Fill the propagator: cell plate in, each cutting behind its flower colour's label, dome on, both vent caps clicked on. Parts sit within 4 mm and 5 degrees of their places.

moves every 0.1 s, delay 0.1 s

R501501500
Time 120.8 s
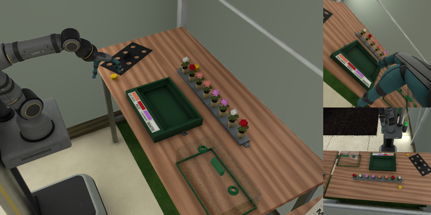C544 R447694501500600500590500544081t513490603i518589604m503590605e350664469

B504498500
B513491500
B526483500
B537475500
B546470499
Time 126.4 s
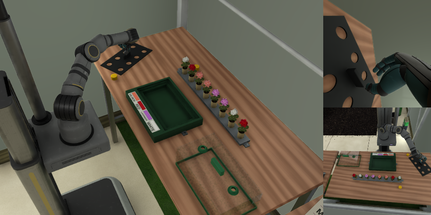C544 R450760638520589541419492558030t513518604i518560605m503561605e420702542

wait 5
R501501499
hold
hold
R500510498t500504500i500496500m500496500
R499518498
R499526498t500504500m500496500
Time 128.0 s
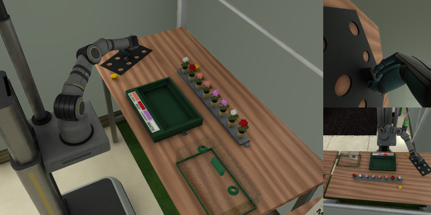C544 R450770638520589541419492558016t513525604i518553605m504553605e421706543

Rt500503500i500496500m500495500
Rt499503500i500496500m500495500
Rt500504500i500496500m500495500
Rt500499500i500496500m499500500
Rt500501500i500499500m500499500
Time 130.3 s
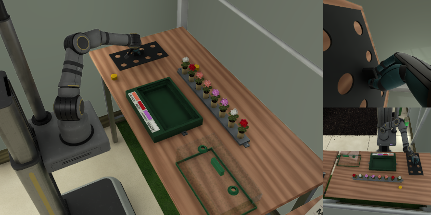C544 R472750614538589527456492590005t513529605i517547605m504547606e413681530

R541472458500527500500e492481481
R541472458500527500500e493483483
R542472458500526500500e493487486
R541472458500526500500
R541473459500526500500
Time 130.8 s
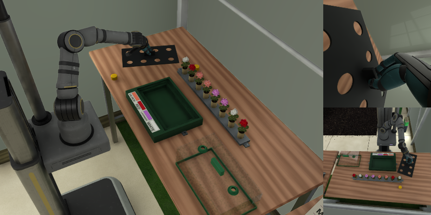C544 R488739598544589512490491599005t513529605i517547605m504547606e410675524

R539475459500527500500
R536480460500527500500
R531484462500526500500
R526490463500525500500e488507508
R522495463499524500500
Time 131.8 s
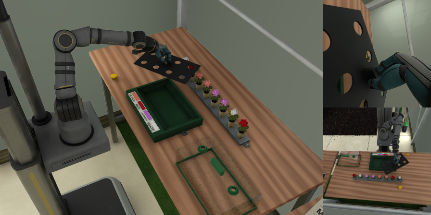C544 R508732564541589481555492583005t513529605i517547605m504547606e403677526

R501534446499526500500
R500536446500526500500
R499536448500526500500
R500532454500523500500
R500527461499520500500
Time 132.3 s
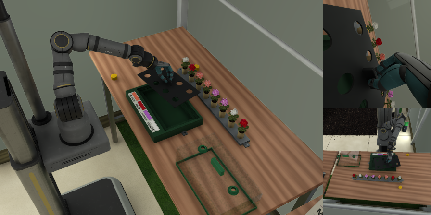C544 R508745543532589468580492559005t513529605i517547605m504547606e399684533

R500522471499515500500
R500520479499511500500e498517511
R500521487500506500500e502510507
R500522491
R500518495
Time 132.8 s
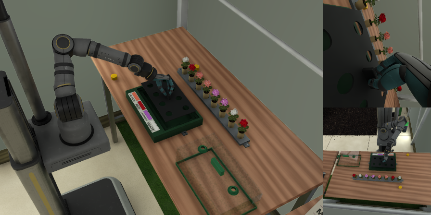C544 R508754534527589463589492545005t513529605i517547605m504547606e399690537

hold
hold
hold
hold
R501501499
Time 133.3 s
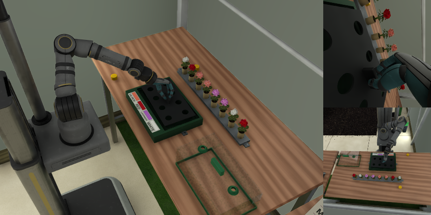C544 R508757533526589463589492544005t513529605i517547605m504547606e400689536

hold
R500503498498499503500
R500505497495498505500
R499507496494497507500
R499508495494497508500
R499509496495497506500
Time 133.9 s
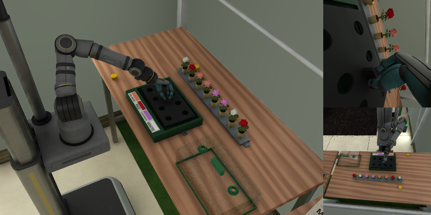C544 R507758532523588459589498546005t513529605i517547605m504547606e401690537

R499509498
R499507501
R499504503
R501504503501500501500
R502504502502500501500
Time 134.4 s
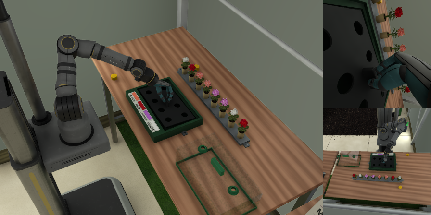C544 R507761532520588456588504548005t513529605i517547605m504547606e402691538

R506504501
R507504501503500499500
R506504501503500497500
R502505499504500494500
R499505497503500494500
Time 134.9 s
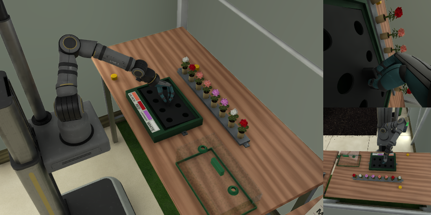C544 R508762533521589459588502548005t513528605i517546605m504546605e404689537

R497505497503500495500i500494498
R498504497
R498503498501500498500
hold
hold
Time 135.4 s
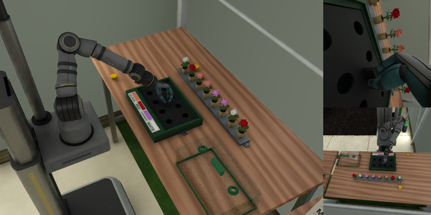C544 R507763532526589462587495548005t513529605i518547605m504547606e405685534

hold
hold
hold
Re502497497
Re505491492
Re508486489
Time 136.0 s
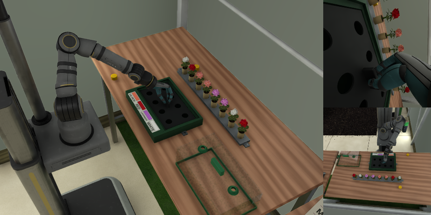C544 R507763532526589462588495548005t513529605i518547605m504547606e405685534

Re508486488
Re508488489
hold
hold
hold
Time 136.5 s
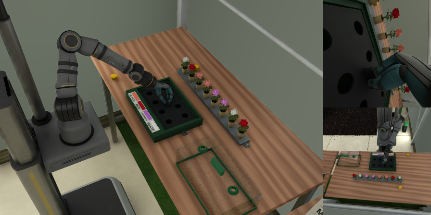C544 R507763532526589462588495548005t513529605i518547605m504547606e408680529

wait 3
R501501499t500507498i500496499m500498499
R501500499t500501500i500499500m500499500
Rt500499500i500501500m500501500
Rt500498500i500501500m500501500
Rt500498500i500502500m500502500
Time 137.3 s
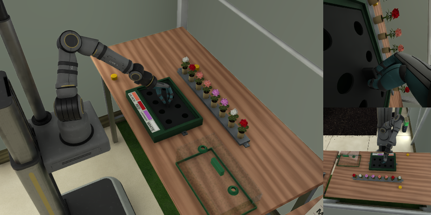C544 R507763532526589462587495548008t513527605i518548606m504548606e408680529

Rt500498500i500503500m500503500
R501499499t500493499i500508499m500509499
R501496499t500489499i500513499m500513499
R501490499t500485500i500517500m500514500
R501485499t500486500i500516500m500515500
R502483500501502500500t500491500
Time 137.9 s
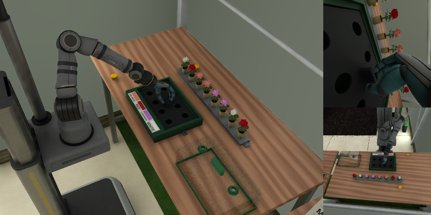C544 R507761532526589462587495548038t513513605i518564605m504563605e406680529

R505485501503504499500
R510491502506508498500
R517497504510512497500m500501500
R527501507513515496500
R534504510515517495500
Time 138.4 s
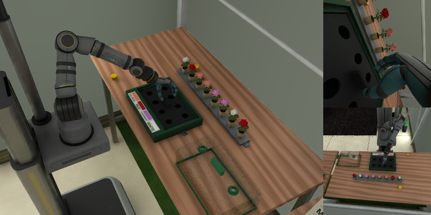C544 R510756533525591466591490540052t513507604i518571605m504571605e406683533

R533504509515518495500
R526504507516519494500
R519503505516519494500
R515503503516519494500
R513502503516519494500
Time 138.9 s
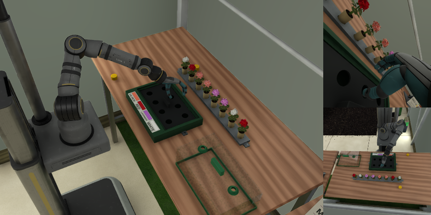C544 R521757536525595479597478513052t513507604i518572605m504572605e410695540

R513503503516519494500
R513502503517519494500
R514503503517519495500
R515503503517519494500
R515503503516520494500
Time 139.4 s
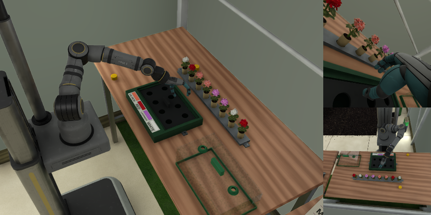C544 R525757538528596492595471485052t513507604i518572605m504572605e410704544

R515503504516520494500
R516503504516520495500
R517504504516519495500
R518504504516519495500
R518504505517519494500
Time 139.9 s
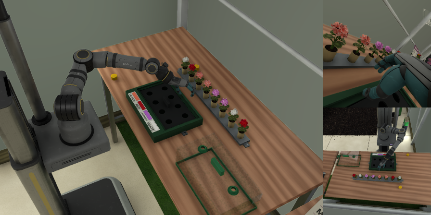C544 R532758541535594505583471452052t513507604i518572605m504572605e415719547

R518503505517520494500
R519503505517520494500
R519504505516519494500
R519504505516519494500
R519504505516519494500
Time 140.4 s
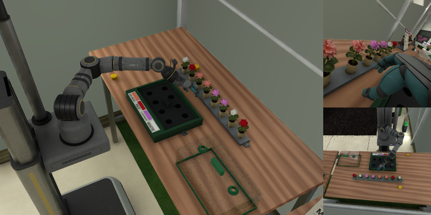C544 R539759543545588514565479427052t513507604i518572605m504572605e422727546

R519504506517520494500
R519504506517519495500
R518504505516519495500
R516504505514517495500
R513503504512514496500
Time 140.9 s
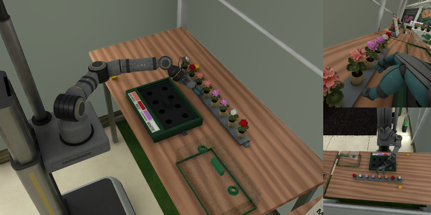C544 R547760546556581520543493410052t513507604i518572605m504572605e432730543

R510503503509511497500
hold
hold
hold
hold
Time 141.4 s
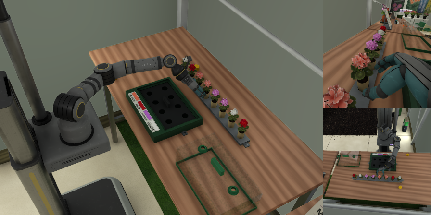C544 R550760547561577520532500405052t513507604i518572605m504572605e436731541

hold
R506506501t500503500i500497500m500497500
R512511502t500505500i500494500m500495500
R516515503t500505500m500495500
R517515504t500505500i500495500m500495500
R514513503t500504500i500495500m500495500
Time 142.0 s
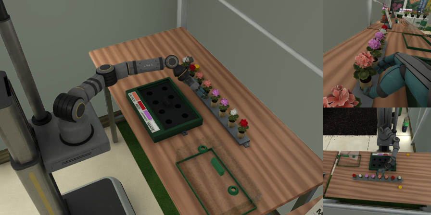C544 R553762547561577520532500405044t513511604i518567605m504567605e439731540

R510510502t500504500i500495500m500495500
R506506501t500504500i500496500m500495500
Rt500504500i500496500m500495500
Rt500504500i500496500m500495500
Rt500504500i500496500m500495500
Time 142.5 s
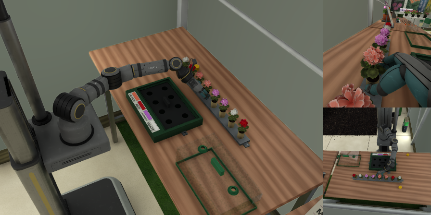C544 R557766549561577520532500405029t513517604i518559605m504559605e444732536

Rt500504500i500496500m500495500
Rt499500500i500496500m500499500
Rt500502500i500499500
Rt500505499m500499499
hold
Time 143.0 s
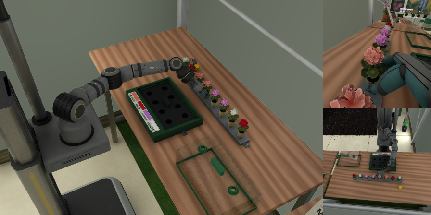C544 R557766549561577520532500405025t513518605i518556605m504556606e444732536

R501501499t500506499i499497499m500497499e499493500
Re500484501
Re500476501
hold
hold
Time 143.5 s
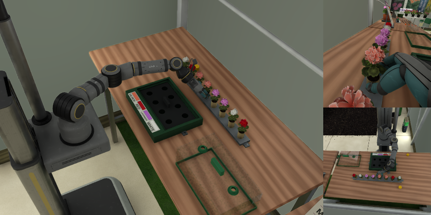C544 R557766548561577520532500405023t513520604i517556605m504556605e444727537

Re504478497
Re507463492
R500501500e510461490
Re511466488
R500501502e511474487
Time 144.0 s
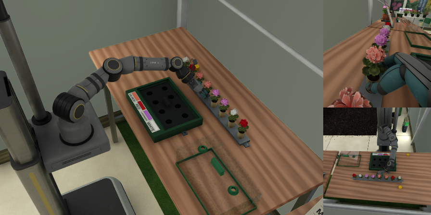C544 R557766548561577520531500405023t514520604i517555605m504555605e447717534

Re512478486
Re511479484
Re513482483
Re512485484
hold
